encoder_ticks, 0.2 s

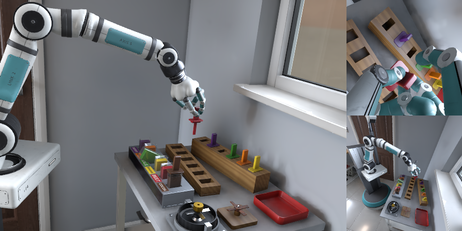R joints -23 13 94 10 39 73, 656 279 225, 48 31 -82, 56 -83 1, 9, tips 0 -11 148, 37 -12 147, 7 10 148, -8 10 147, 20 7 93. Torso joints 509. Base. Camera 627 -880 559, -5 95 -30, 99 7 8
1790,2193,3119,2157,2491,2880,9,0,-11,148,37,-12,147,7,10,148,-8,10,147,20,7,93,509,0,0,2048

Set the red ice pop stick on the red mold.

1836,2129,3197,2173,2493,2846,0,0,-4,143,38,-12,147,5,5,145,-4,5,144,20,6,94,509,0,0,2048
